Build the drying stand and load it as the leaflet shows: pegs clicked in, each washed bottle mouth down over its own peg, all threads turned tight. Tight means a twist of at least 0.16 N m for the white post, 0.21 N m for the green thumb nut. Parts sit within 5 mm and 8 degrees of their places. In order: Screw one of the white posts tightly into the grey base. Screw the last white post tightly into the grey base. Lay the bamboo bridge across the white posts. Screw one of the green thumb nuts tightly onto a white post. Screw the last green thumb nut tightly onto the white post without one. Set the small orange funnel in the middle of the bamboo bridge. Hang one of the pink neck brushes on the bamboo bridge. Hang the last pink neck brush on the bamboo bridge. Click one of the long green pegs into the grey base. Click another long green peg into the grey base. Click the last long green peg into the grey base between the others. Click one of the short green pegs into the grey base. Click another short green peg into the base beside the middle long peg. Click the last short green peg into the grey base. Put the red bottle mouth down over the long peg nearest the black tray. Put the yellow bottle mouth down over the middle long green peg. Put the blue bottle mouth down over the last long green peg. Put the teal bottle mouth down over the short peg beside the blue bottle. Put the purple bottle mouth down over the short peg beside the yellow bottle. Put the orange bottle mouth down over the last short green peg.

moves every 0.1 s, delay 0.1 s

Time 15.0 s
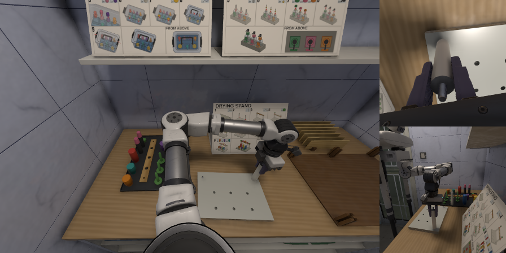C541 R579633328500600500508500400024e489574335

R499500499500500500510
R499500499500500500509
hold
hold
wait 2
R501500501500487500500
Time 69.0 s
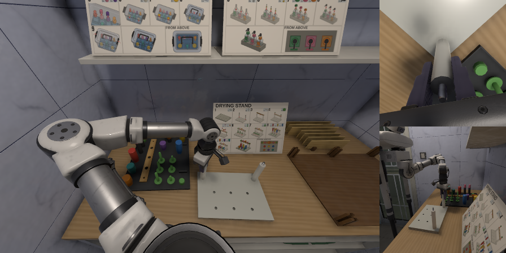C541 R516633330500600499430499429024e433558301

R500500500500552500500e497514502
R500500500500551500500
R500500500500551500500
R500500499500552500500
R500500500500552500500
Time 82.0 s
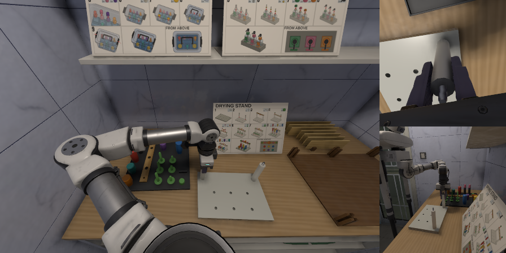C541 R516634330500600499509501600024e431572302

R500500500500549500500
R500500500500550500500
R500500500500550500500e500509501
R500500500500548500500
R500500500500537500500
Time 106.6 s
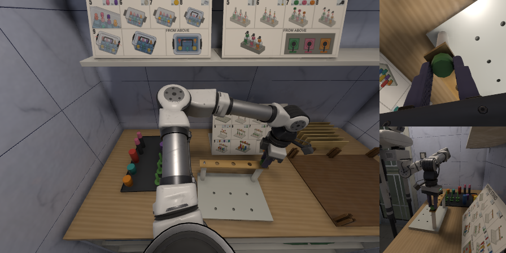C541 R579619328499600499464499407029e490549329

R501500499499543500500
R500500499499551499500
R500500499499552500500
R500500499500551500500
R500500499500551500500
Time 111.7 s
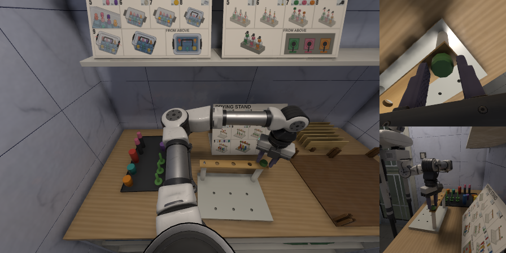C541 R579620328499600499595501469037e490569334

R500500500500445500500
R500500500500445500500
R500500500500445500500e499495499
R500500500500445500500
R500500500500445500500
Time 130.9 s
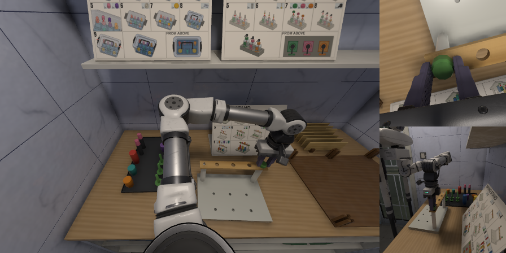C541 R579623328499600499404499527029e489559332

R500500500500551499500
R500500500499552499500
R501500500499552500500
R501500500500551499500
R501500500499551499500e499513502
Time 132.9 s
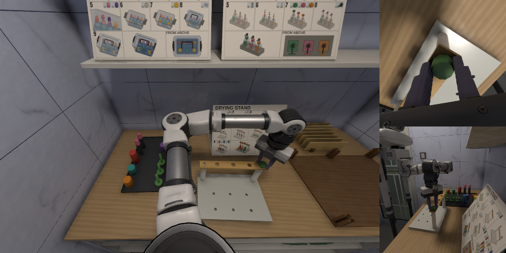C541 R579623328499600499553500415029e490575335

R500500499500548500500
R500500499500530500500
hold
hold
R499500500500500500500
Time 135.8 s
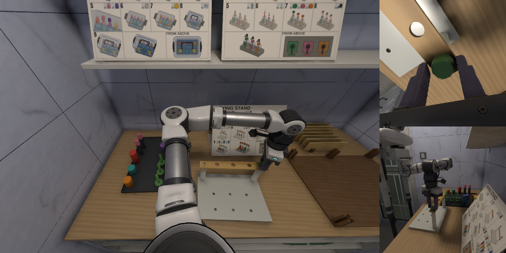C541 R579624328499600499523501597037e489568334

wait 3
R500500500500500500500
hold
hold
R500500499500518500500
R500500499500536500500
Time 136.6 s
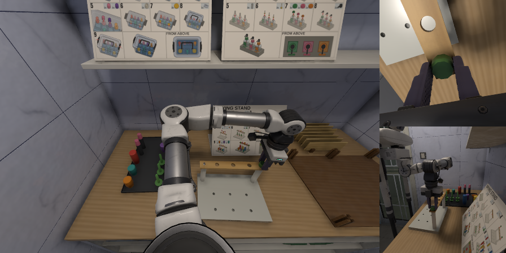C541 R579623328499600499517501599029e489568334

R500500500500543500500
R500500500500544500500e501509501
R500500500500544500500
R500500500500543500500
R500500500500543500500
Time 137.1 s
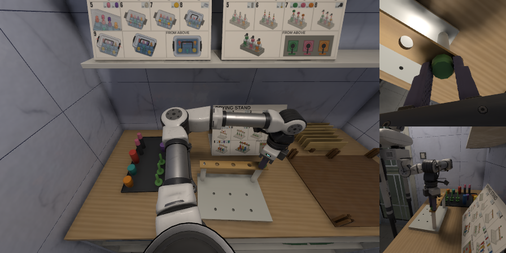C541 R579623328499600499583501556029e490571334

R500500500500541500500
R500500500500533500500
R500500500500524500500
R500500500500519500500
R500500500500518500500
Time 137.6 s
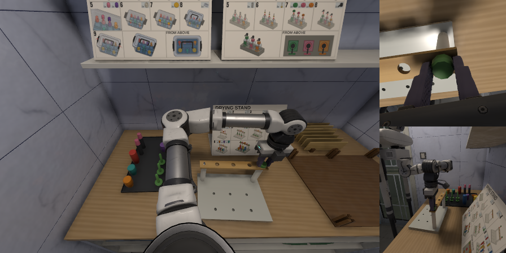C541 R579623328499600499600501497029e490572335

R500500500500518500500
R500500500500518500500
R500500500499518500500
R500500500499517500500
R500500499500513500500
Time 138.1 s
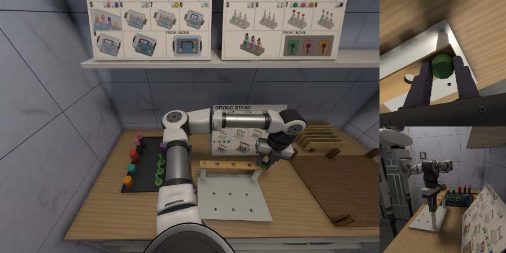C541 R579623328499600499593501464029e490573335

R500500500500497500500
hold
hold
hold
hold
R500500500500505500500
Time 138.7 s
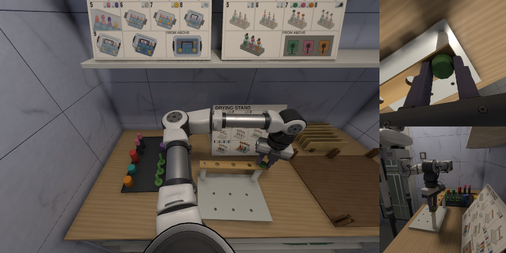C541 R579623328499600499593501463029e490573335

R500500500500510500500
R500500500500512500500
R500500500500512500500
R500500500500508500500
hold
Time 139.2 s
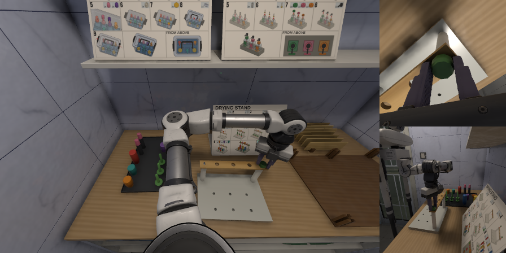C541 R579623328499600499585501448029e490574335

hold
R500500500500501500514
hold
hold
hold
hold
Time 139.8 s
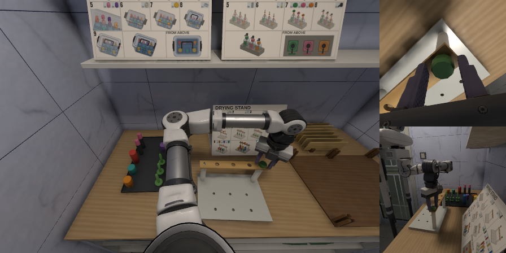C541 R579623328499600499585501447043e490574335

hold
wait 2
R498489500
R493479500500498500500
R477478500500495500500e479493495
R460484499500493500500e461495491
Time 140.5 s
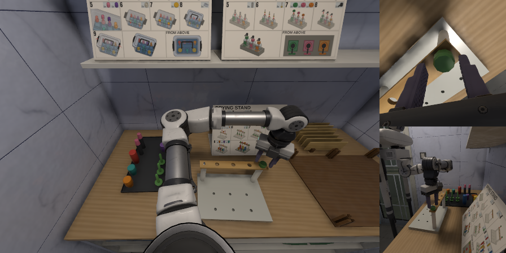C541 R576617328499600499586501449043e486571334

R450490499500491500500e448483484
R447495499500490500500e445483480
R445498498500490500500e445495477
R446498499499490500497e447503475
R446498499499490500500e449504471
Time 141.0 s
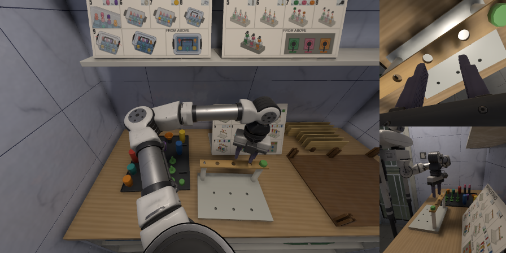C541 R549611328500600500594500465043e456565323

R445498499500490500500
R445498499500490501500
R446498499500490501500e455499458
R446499499500490500500e460497454
R446499499500491500500e462502452
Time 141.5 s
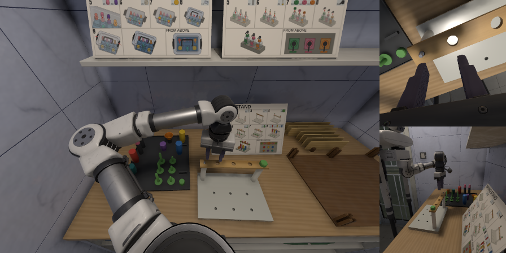C541 R519610327500600500599500483040e431566301

R447504499499491500500e466496448
R450513500499491501500e472495450
R459527499500492501500
R472541500500495500500
R485549500500497500500
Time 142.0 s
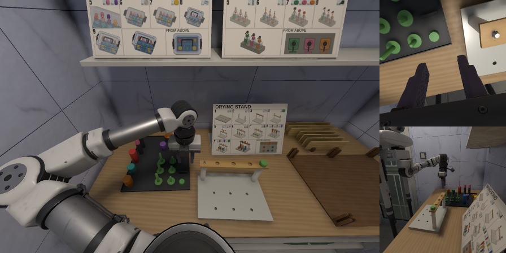C541 R493619327501600499600499499040e417571278

R495551500
R499546500
R500539500
R500528500
R500518500
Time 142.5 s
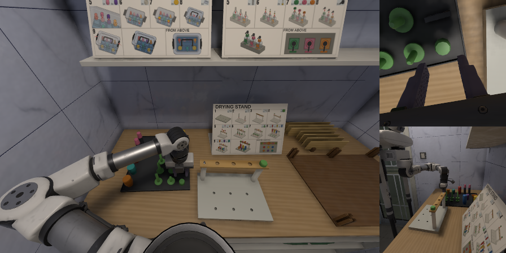C541 R491643327501600499600499501040e416582277

R500509500
hold
hold
hold
R500507500
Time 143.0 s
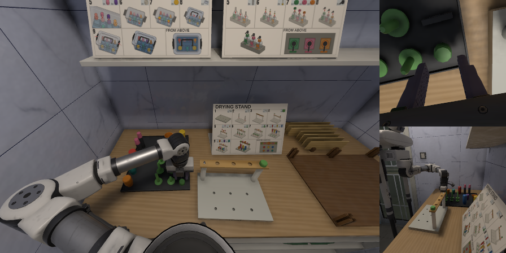C541 R491647327501600499600499501040e416583277

R500515500
R501520500500501501500
R500521501
R500518500500500500500
R500512500e501511499
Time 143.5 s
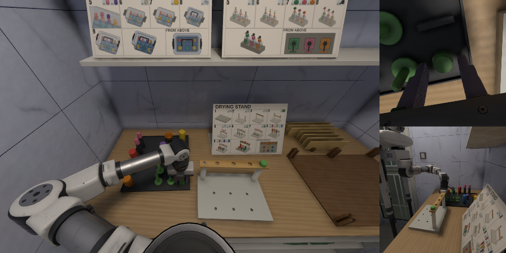C541 R491656327500600499600500500040e416587278

R500506500e500507499
hold
hold
R500499500500500500479
R500500500
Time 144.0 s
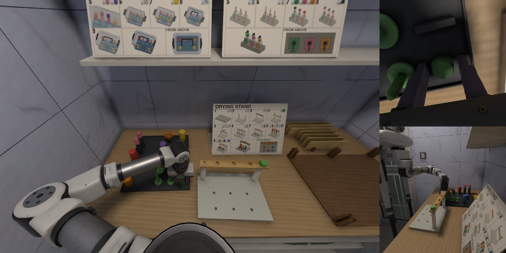C541 R491658327500600499600500500040e416589278

hold
hold
hold
hold
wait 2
R500488500
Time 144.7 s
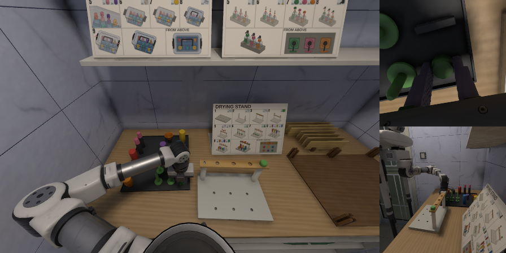C541 R491658327500600499600500500028e416589278

R500475500
R501461500500497500500
R502452500500492500500
R504451500500480500500
R507456501499468500500
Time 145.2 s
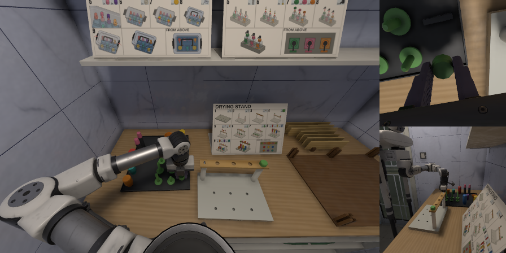C541 R492639327500600500600500510028e416578278

R509467501499460500500
R510479501500456500500e505485509
R510485502500455500500
R509486502500456499500
R509486501500456500500
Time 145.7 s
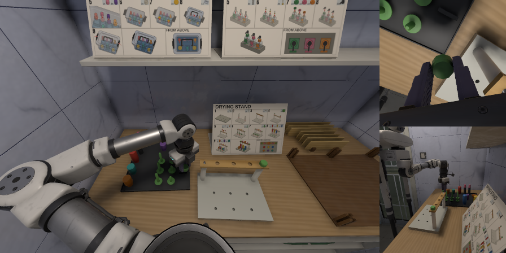C541 R497625328499600499564501577028e419568283

R510486501500456500500
R510487501500456500500
R509488501500456499500
R509489501500455499500
R509490501500455500500
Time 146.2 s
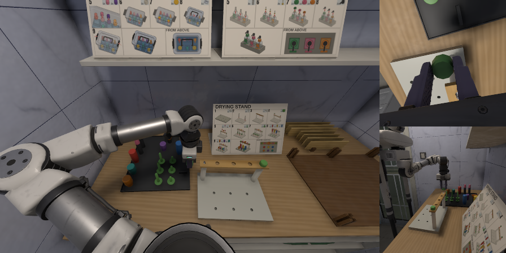C541 R502618328500600499486501599028e423556285

R510491501500456500500
R509492501500456500500e506493507
R509494501500456500500e505497508
R509496502500456500500e506499509
R510497501500456500500e506499509
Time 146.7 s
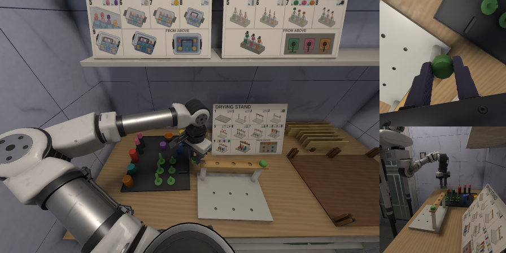C541 R507614329500600499417500556028e427551289

R510498501500456500500e505503510
R509499501500455500500e505502509
R509500501500455500500e506498508
R509501501500456500500e506502510
R509502501500456500500e507498508
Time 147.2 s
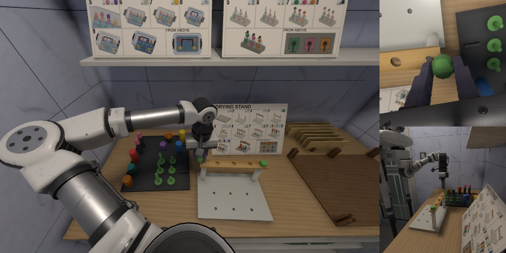C541 R512613329500600499405499467028e430552294

R509503501500456500500e506502509
R510502501500456500500e507502510
R510502501500456500500e508494507
R509502501500456500500e506500508
R508502501500461500500e505503508
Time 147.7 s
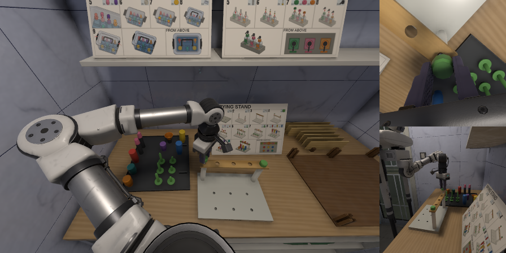C541 R517614330500600499461499408028e433551298

R506502502500467500500e506496505
R505501501500476500500e506492502
R504500500500484500500e504493501
R502501500500492500500e502496500
R500501500500497500500
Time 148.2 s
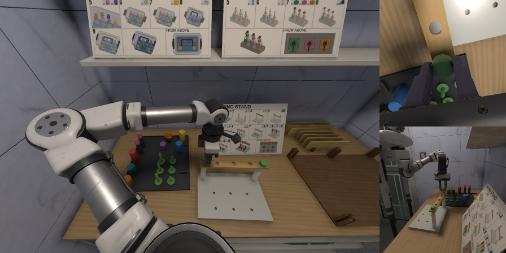C541 R520615330500600499500499400028e436548300

hold
hold
hold
R498500500
R496501500
R494502500
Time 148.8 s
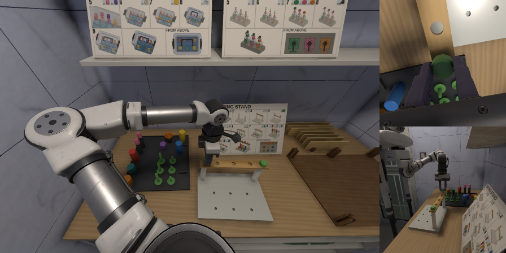C541 R519615330500600499501499400028e435548299

R495503500
R496504500
R496504500
R497505500
R499505500
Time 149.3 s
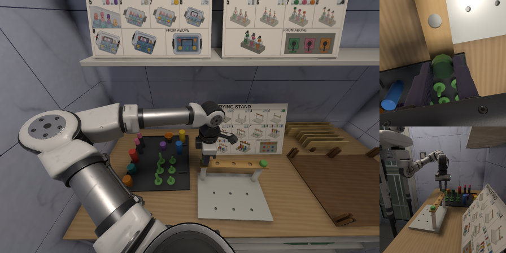C541 R517617330500600499501499400028e434549297

R500505500
R500506500
R500505500
hold
R500500500
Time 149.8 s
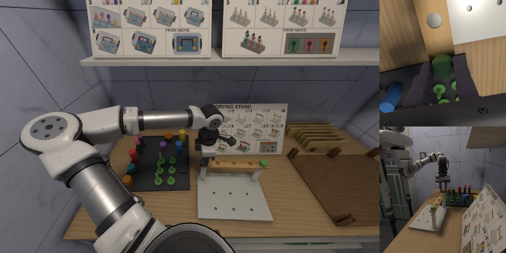C541 R517619330500600499501499400028e434550298

hold
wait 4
R500500500501521500500
R500500500501543500500
R500500500500551500500
R500500500500551500500e497519505
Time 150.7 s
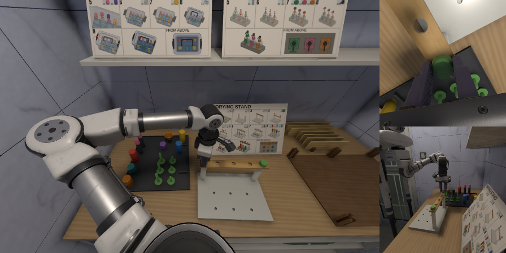C541 R517619330500600499452499412028e433555299

R500500500501551500500
R500500500501551500500
R500500500500551500500
R501500501500551500500e499518505
R501500501500551500500
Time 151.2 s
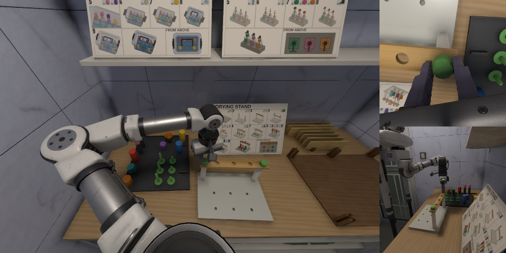C541 R517619330499600499401499490028e432564301

R501500500500551500500
R501500500500551500500
R501500500500551500500
R501500500500551500500e501515504
R501500500500552500500
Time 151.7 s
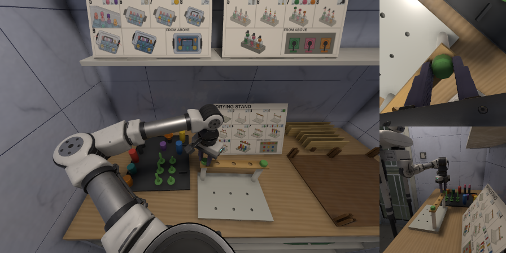C541 R517619330499600499435500576028e432572303

R501500500500552500500
R501500500500551500500e501496500
R502500500500551500500
R502500500500551500500
R501500500500551500500
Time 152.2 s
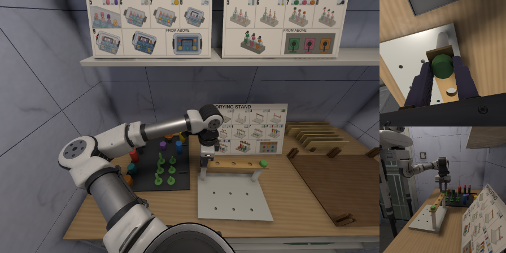C541 R517620330499600499526501597028e432574304

R501500500500552500500e500494499
R502500499500552500500e499489498
R501500499500551500500
R501500499500551500500
R501500499500551500500e501497500
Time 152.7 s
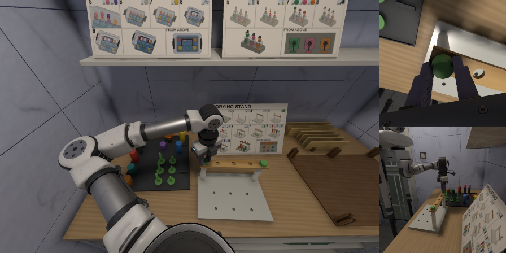C541 R516620330499600500594501533028e432575304

R501500499500552500500e501491499
R501500499500552500500
R501500499500551500500
R501500499500551500500
R501500499500551500500
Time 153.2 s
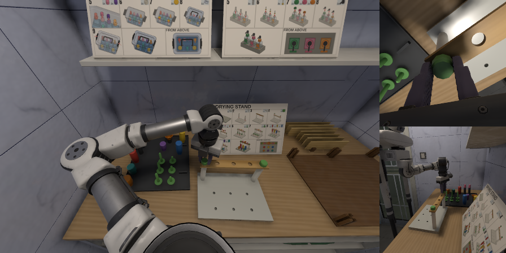C541 R517620330500600500581500441028e432576304

R500500499500548500500
R500500499500530500500
hold
R500500499500502500500
hold
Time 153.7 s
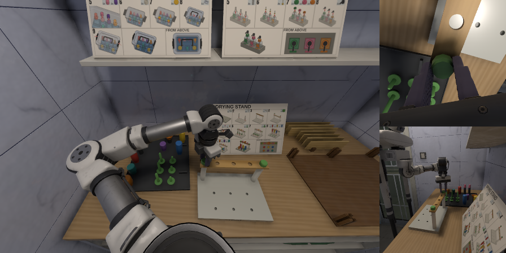C541 R517620330500600500546500411028e432579305

hold
R500500500500500501510
hold
hold
hold
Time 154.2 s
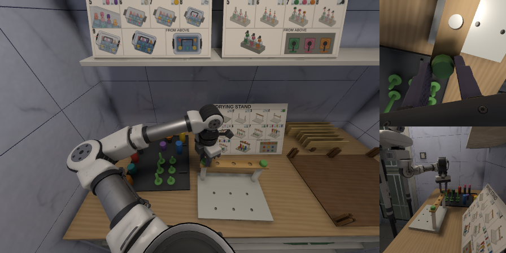C541 R517620330499600499546500411038e432579305

R500500500500496500500
R500500500500477500500
R500500500500456500500e497473494
R500500500500447500500
R500500500500445500500
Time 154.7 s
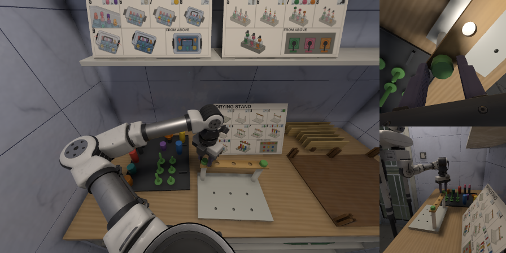C541 R517620330499600499585501448038e432570303

R500500500500445499500
R500500500501445499500
R500500500500445500500e500480495
R500500500500445500500
R500500500500445500500e500490497
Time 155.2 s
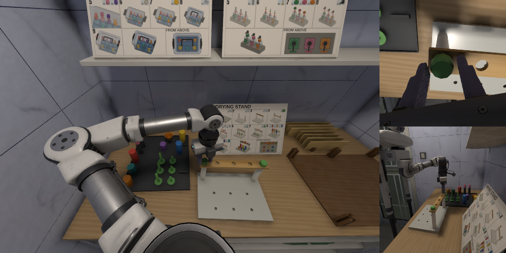C541 R517620330499600499588501547038e432561301

R500500500500446499500
R500500500500445499500
R500499500500445500500
R500499500500445500500e503485497
R500500500500445500500
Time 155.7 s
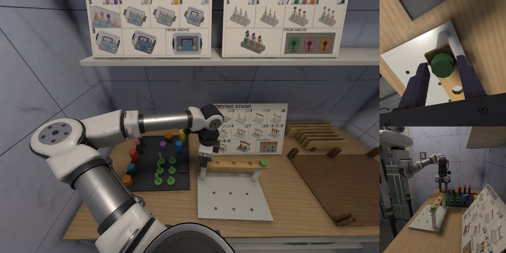C541 R517620330499600499504501600038e433554299

R500501500500445500500e502489497
R500500500500446500500e499502500
R500499500500446500500e498506501
R500500500501445500500
R500500500501445500500e500501500
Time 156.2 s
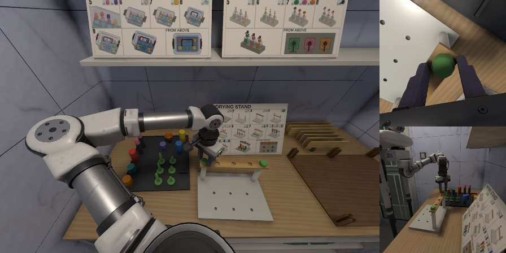C541 R517620330499600499416500554038e434551298

R500500500500445500500
R500501500500445499500e499503500
R500500500500445500500e499504501
R500500500500445500500
R500500500500445500500e500500500
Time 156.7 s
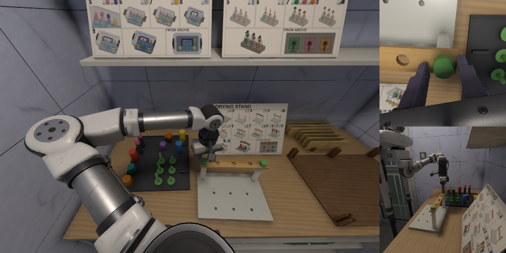C541 R517620330500600499411499455038e434551298

R500500500500445500500e498502500
R500500500500445500500
R499500500500445500500e502493498
R500499500500449500481e499502500
R500500500500469500500
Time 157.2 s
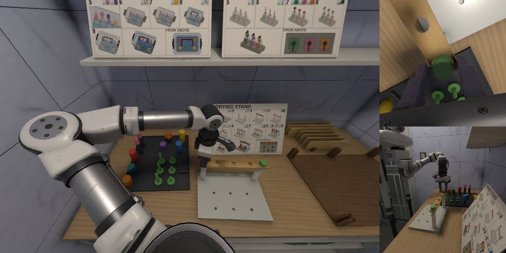C541 R517620330499600499492499400038e433550298

R500500500500489500500
hold
hold
hold
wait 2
R500500500500522500500
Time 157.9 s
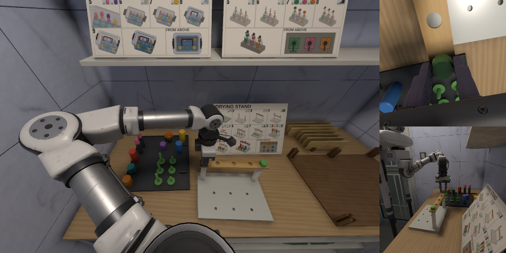C541 R517620330499600499501499400029e434550298

R500500500500543500500
R500500500500550500500e496521506
R500500500500551500500
R501500500500552500500
R501500500500551500500
